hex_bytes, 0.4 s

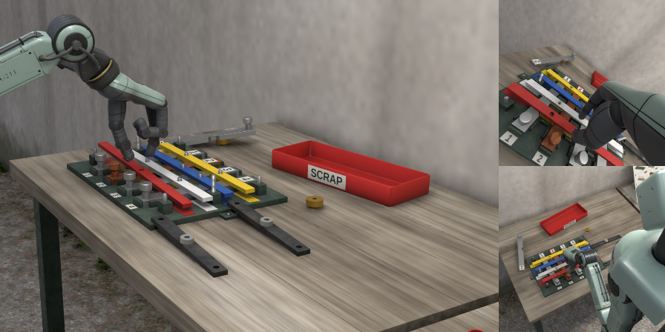R -203 433 1486, 4 100 3, 83 -5 56, 13, tips 19 34 149, 20 79 150, 8 53 89, -13 48 80. Base. Camera 501, 0 30 95, 100 -1 0

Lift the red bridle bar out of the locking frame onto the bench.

7B17FF8C880280F7F1E31800800800800800800800800800800800800800800800
